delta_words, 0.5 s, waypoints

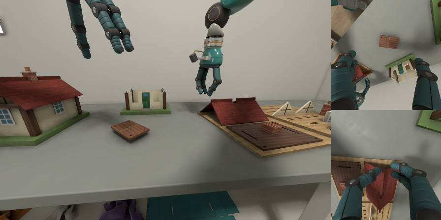R 162 63 436, -1 100 4, -34 -4 94, 20, tips 0 -19 146, 12 18 147, -12 18 146. L -136 -52 263, 14 97 21, -82 0 57, 126, tips 0 75 145, 12 -74 147, -12 -74 147. Base. Head -46 18. Camera 186, 0 31 95, 100 0 0

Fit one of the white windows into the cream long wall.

R near 1 tipaway 0 open 1i500500500m500501500 L up 1 near 1 tipaway 0 B394469348
